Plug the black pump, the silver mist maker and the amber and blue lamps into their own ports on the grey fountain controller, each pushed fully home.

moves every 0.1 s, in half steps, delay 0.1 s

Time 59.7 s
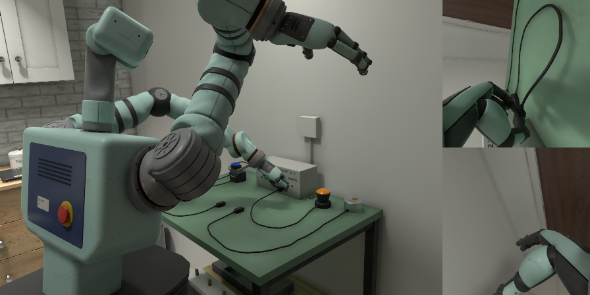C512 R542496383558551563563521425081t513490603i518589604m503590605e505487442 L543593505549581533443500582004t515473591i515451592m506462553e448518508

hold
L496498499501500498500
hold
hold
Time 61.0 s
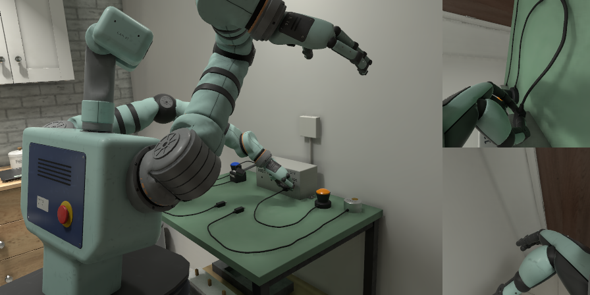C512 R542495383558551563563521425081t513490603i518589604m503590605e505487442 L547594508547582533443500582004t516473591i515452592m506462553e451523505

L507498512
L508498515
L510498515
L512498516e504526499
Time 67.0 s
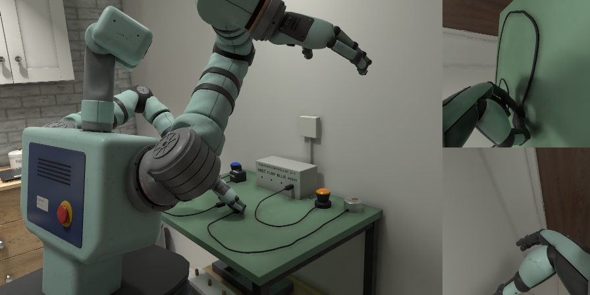C512 R542495383558551563563521425081t513490603i518589604m503590605e505487442 L506603489546581535440500580005t514474591i515450592m506464562e430515524

Lt503480487i505519485m500500497
L498494499m500500497
L497482503t503479487i505521485m500500497
L497468512t502479487m500500497
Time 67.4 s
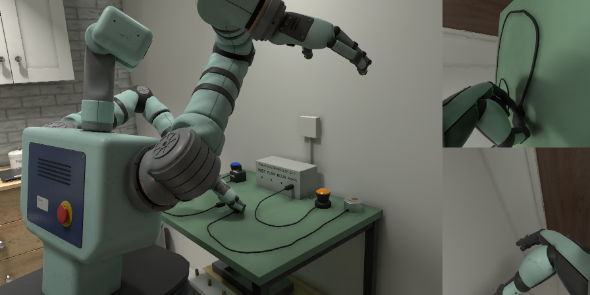C512 R542496383558551563563521425081t513490603i518589604m503590605e505487442 L506603490546581535440500580003t516473590i515451591m506464559e429514524

L500456529
L502450549m500500497
L505454570500502500500
L509462590501504498500
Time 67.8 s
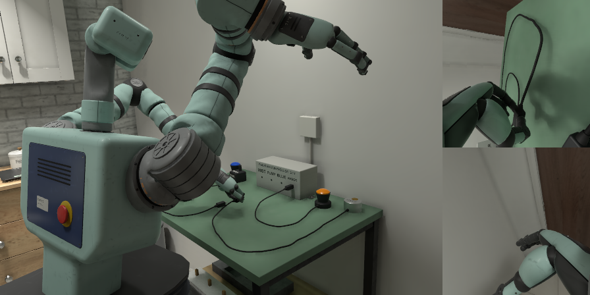C512 R542495383558551563563521425081t513490603i518589604m503590605e505487442 L506595496547581535440500580003t516473591i515451592m506464556e425508524

L515474598t502478485m500499498
L521486600500502500500
L531500594502502501500
L539510587502502499500
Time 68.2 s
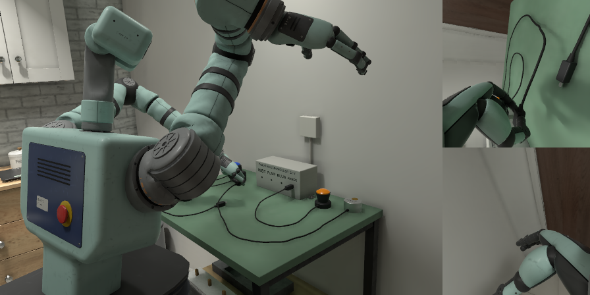C512 R542495383558551563563521425081t513490603i518589604m503590605e505487442 L510589517548581534442500581004t516473591i515451592m506463553e419509528

L544516569501502498500
L544518550
L537512532
L526506518
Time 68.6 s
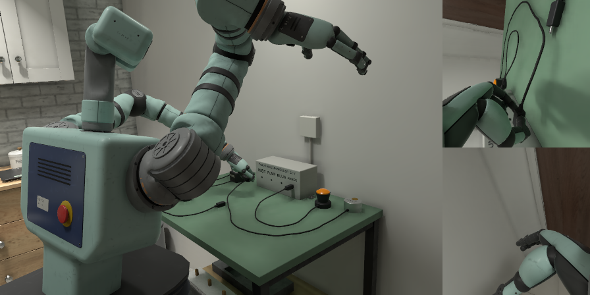C512 R542495383558551563563521425081t513490603i518589604m503590605e505487442 L520593533548581533443500582004t516473591i515451592m506463553e425519528

L512502508
hold
L499496498
hold
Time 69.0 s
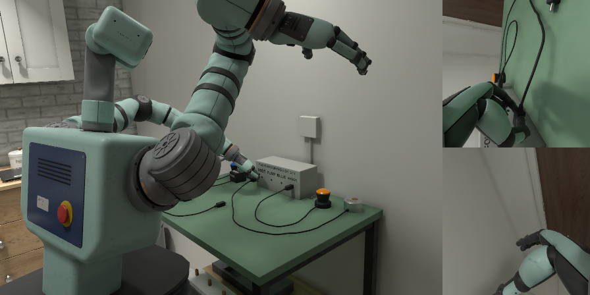C512 R542495383558551563563521425081t513490603i518589604m503590605e505487442 L523594536549581533443500582004t516473591i515451592m506463553e428523527

Lt501479486i505521484
L504498501502504501500
L510498503502508501500
L511496505
L507496506
